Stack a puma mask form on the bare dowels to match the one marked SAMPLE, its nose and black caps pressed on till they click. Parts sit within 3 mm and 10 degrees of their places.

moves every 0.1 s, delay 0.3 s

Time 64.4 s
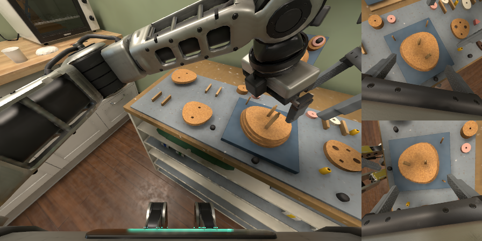C550 R579554310470595513540500592110e626529243 L553555309551584519535500406110e457534308 E500550

R486504515500500502500 L488504515500499500500
R475508528501500503500 L477508528500498499500
R467512538502500505481e491483533 L468511538500498498483
R461514545503500506500e488483538 L463512544500498498500
R459513547503500506500 L461513547501498498500
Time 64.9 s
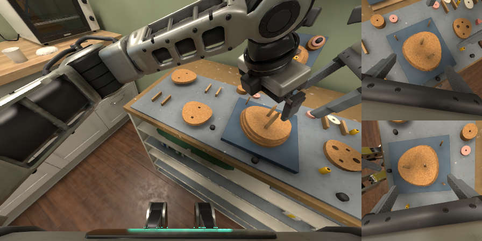C550 R575555315468594513540500592110e625526249 L549556314551584520536501407110e452536309 E500550

R458514548503500506500 L461514548501498498500
R458514549504500506500 L461514548501498498500e467510496
R458514548504501506500 L461513547501498498500e470508495
R458514548503501506500 L461513547501497498500
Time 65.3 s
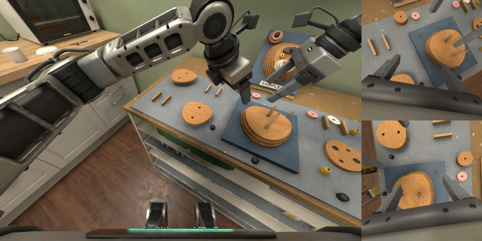C550 R558561334461591516539501592091e618520268 L533562333553582522538500408093e435543309 E500550

R458514549503500506500 L460514548501497498500
R458514549504500507500e463506539 L460514548501498498500
R458514548504501507500 L461513547501498498500
R458514548503501506500 L461513547501497499500
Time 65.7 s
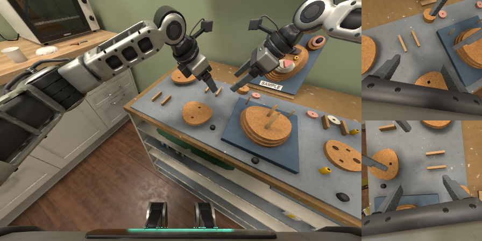C550 R540567354453586519540501592091e605521287 L516567354555580525541500409093e425546306 E500550

R459514547503500506500 L462513546501497499500
R462513544503500506500 L466513542501498498500
R472513533503501504500 L475513531
R482512521502501502500 L484512519501499500500
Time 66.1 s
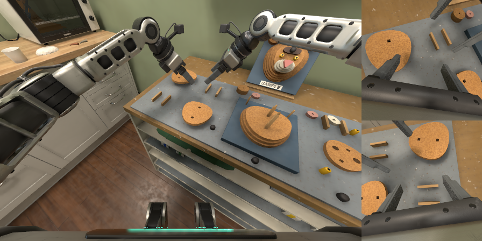C550 R524573372447582522540501592091e591525298 L501572372556578527544500410093e422548306 E500550

R493509511502501501500 L493508509501499500500
R498505504 L498506503
hold
hold
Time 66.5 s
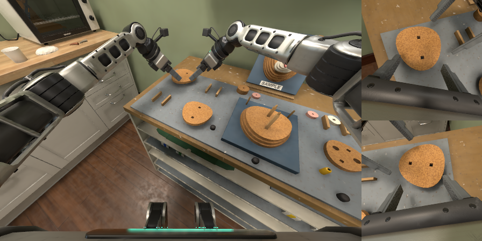C550 R512579386442578524540501592091e572532307 L489578385557577529545499411093e426548306 E500550

hold
hold
R501501501 L500501500
R501503501500500501500 L500503500
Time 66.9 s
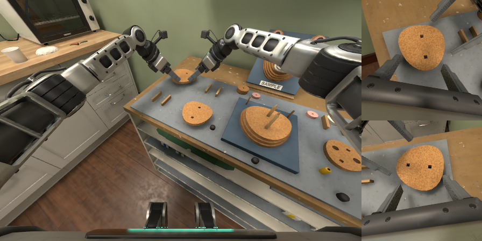C550 R511580387442577526540500592091e571533307 L489580386557577529546500411093e426548306 E500550

R501507501 L501507500
R501510502 L501510500
R500512501 L501512501
R499512501 L501512501
R497508501 L503508501
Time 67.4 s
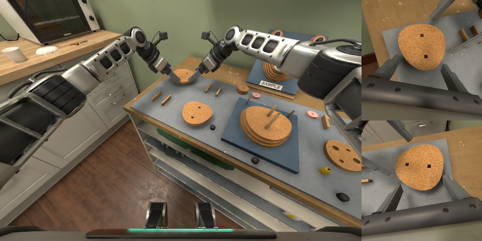C550 R512582388441577526540500591091e571535307 L489582386557577529546500411093e426550306 E500550

R495503501 L505504501
R495501500 L505501501
R495500500 L506500501
R494500499
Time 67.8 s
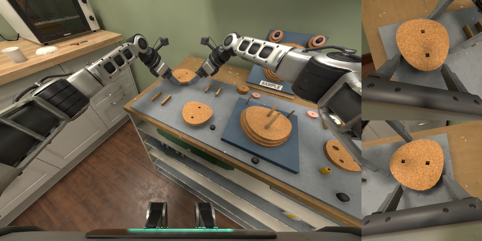C550 R511586388441577526540500592091e570537307 L489586387557577529546500411093e427551306 E500550

R494499499 L506499500
R494496499e497496501 L505495499
R495490497500498501500e500493501 L506490498
R499483493500497500500e508489498 L510482492500500499500e495492501
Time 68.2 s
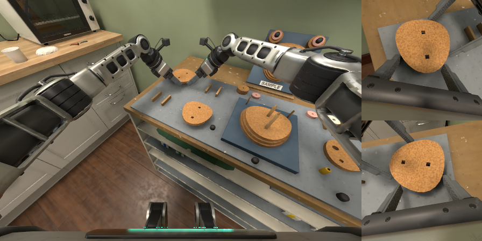C550 R510586389442577527541500591092e569537308 L490586387556577530547500412094e428551306 E500550

R504478486499496500500e517486496 L515477485500499500500
R512478476499494499500e528484491 L523476474499498501500
R519480466499493498500 L530479463498496502500
R524482460498492497500 L534481457498495503500
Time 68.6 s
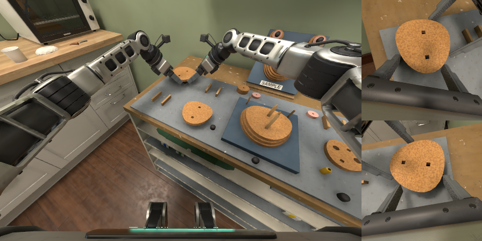C550 R512581387442577526540500591092e573533307 L491581386555578531549500413094e426548306 E500550

R525481458498491497500 L536481455498495503500
R526483458498490497500 L536483454497495502500
R526483457498490497500e532487476 L536483454497495502500
R526483457498490497500 L536482454497495502500
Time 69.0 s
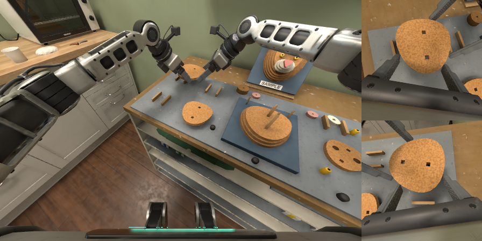C550 R522573374444581520533499594092e590526299 L502573371548581534556501417094e423545306 E500550

R526483457498490497500 L536482454497495502500
R526483458498490497500 L536483455497496502500e528484505
R525483458499491497500 L535482456497496502500e533481504
R525483457499491497500 L535483455496495502500e536482502
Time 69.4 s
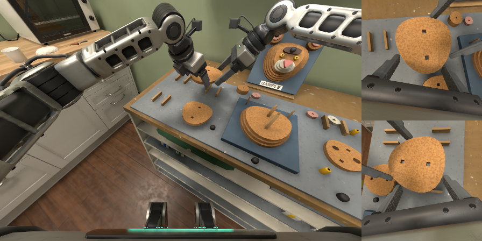C550 R535566357447584513523500597092e604522287 L516565351540584536565501424094e431540308 E500550

R526483457499490496500 L536483455496495501500
R525484459499490497500 L535484457497495501500
R522486462498491497500 L532486461497496501500
R515493470498493498500 L525492471498498501500
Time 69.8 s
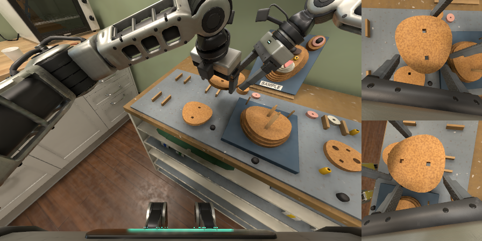C550 R548558340452588507513499599092e614520274 L530558332532588535573501431094e446532309 E500550

R507500480499494499500 L517499482499499500500
R501503489 L510503492
R497504494 L505503498
L503502500
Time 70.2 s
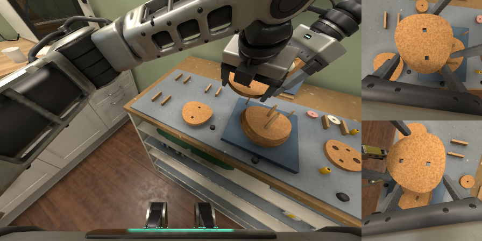C550 R558554327457590503505499600092e619522266 L540554318526590535578502437094e459528307 E500550

hold
L504500501
hold
B499500499
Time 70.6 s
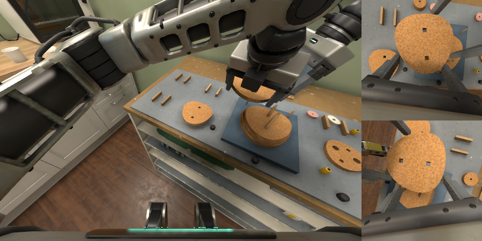C550 R559555326457590502504499600092e620522265 L541555316526590534579501438094e459528307 E500550

B499500489
B500500472
R496500497 L505500500 B500500456
R497500497 B500500448
B500500450
B500500463
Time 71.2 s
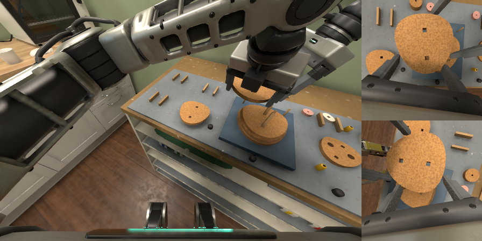C550 R559555326457590502504499600092e621522262 L541555316526590534579501438094e461528308 E500550

B500500482
R494500498
L502500502
hold
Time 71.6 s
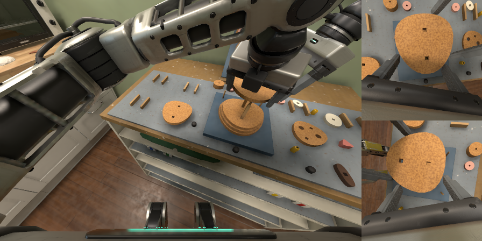C550 R560555326457590502503499600092e620522264 L541555316526590534579501438094e459528307 E500550

R495500497
hold
hold
R495500497499497501500 L503500500500501498500
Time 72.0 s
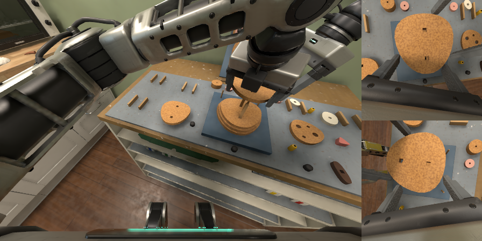C550 R559555326457590502504499600092e620522265 L541555317526590534578501438094e459528307 E500550

R495501497499496501500 L504501499
R495503497499496501500 L504503499500500498500
R495505497499496501500 L504505499500500498500
R495507497499496501500 L504506500
R495508497 L503508501
R495509497 L503508501
